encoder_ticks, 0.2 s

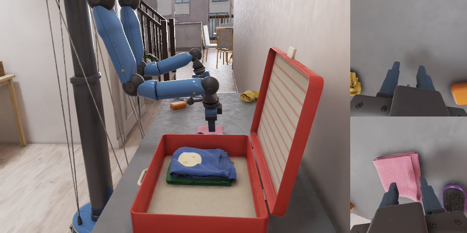R joints 5 10 86 25 -96 -3, 506 -163 75, 3 42 -91, 1 -91 -42, 44. L joints 8 -2 110 2 -93 -98, 471 262 112, 26 0 -97, -97 0 -26, 36. Torso joints 766. Base. Camera 517 -1489 574, -12 94 -32, 99 12 -4
2110,2166,3026,2331,953,2018,44,2138,2022,3300,2071,990,937,36,766,0,0,2048

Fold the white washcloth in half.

2088,2152,3081,2293,936,2049,44,2138,2022,3300,2071,990,937,36,766,0,0,2048
